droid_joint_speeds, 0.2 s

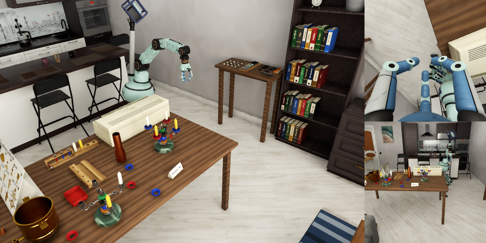R joints 72 39 53 9 84 138, 195 -588 342, 0 -1 -100, -86 52 0, 30, tips 0 -23 147, 20 12 146, -20 12 147. Torso joints 236. Base. Camera -640 -2577 1230, 31 80 -52, 92 -39 -6

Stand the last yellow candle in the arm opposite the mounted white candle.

[0.00, 0.01, -0.02, 0.00, 0.01, 0.00, 0.79, 0.000, 0.000, 0.000, 0.000, 0.000, 0.000, 0.000, 0.000, 0.000, 0.000, -0.254, -0.001, 0.44]
